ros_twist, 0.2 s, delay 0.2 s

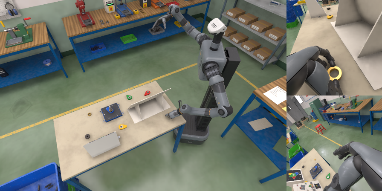R 518 -236 639, 13 84 -52, 92 -30 -24, 96, tips 17 -13 122, 29 106 123, 6 107 125, -18 107 121. L 335 278 -2, 24 -40 -88, -78 -62 7, 18, tips 18 -22 107, 26 -69 109, 6 -44 69, -13 -41 61. Base. Camera 409 1201 1415, 13 -62 -77, -99 -16 -4

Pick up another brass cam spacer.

right_twist: {linear: {x: 0.000, y: 0.000, z: 0.000}, angular: {x: 0.00, y: 0.00, z: 0.00}}
right_gripper: {position: 0.096}
right_thumb: {thumb_x: 0.000, thumb_y: 0.000, thumb_z: 0.000}
right_index: {index_x: 0.000, index_y: 0.000, index_z: 0.000}
right_middle: {middle_x: 0.000, middle_y: 0.000, middle_z: 0.000}
right_ring: {ring_x: 0.000, ring_y: 0.000, ring_z: 0.000}
left_twist: {linear: {x: 0.000, y: 0.000, z: 0.068}, angular: {x: 0.00, y: 0.00, z: 0.00}}
left_gripper: {position: 0.004}
left_thumb: {thumb_x: 0.000, thumb_y: 0.000, thumb_z: 0.000}
left_index: {index_x: 0.000, index_y: 0.000, index_z: 0.000}
left_middle: {middle_x: 0.000, middle_y: 0.000, middle_z: -0.014}
left_ring: {ring_x: 0.000, ring_y: -0.005, ring_z: -0.007}
cmd_vel: {linear: {x: 0.000, y: 0.000}, angular: {z: 0.00}}
